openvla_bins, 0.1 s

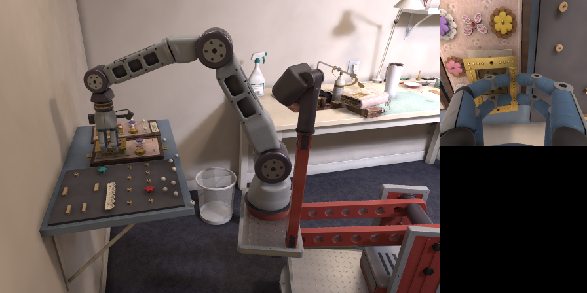R -380 13 1145, 0 90 43, 24 42 -88, 6, tips 18 -11 131, 18 11 131, -18 11 131, -18 -11 131. Base. Camera 1382, 0 -90 -44

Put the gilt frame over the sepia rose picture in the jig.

128 129 130 128 128 128 0 128 128 128 128 128 128 128 128 128 128 128 128 128 128 128
